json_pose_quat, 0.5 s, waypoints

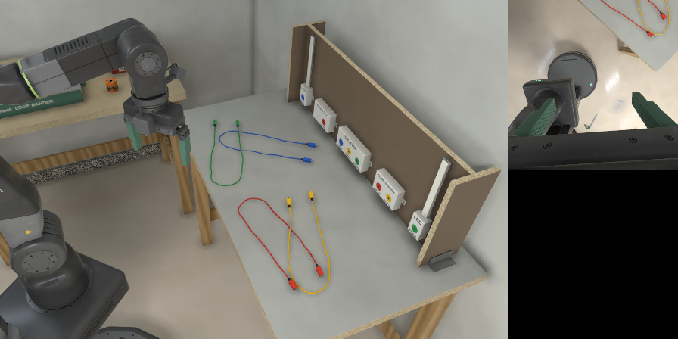R 252 -254 1294, 0 0 -100, 0 -100 0, 110. Base. Camera -309 -723 1902, 66 30 -68, 41 -91 0
{"arm": {"position": [0.252, -0.254, 1.294], "rotation": [0.000, -1.000, 0.000, -0.001], "gripper": 0.110}, "base": [0.000, 0.000, 0.000]}

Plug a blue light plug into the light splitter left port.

{"arm": {"rotation": [0.000, -1.000, 0.000, 0.000]}, "base": [0.127, 0.016, -0.314]}
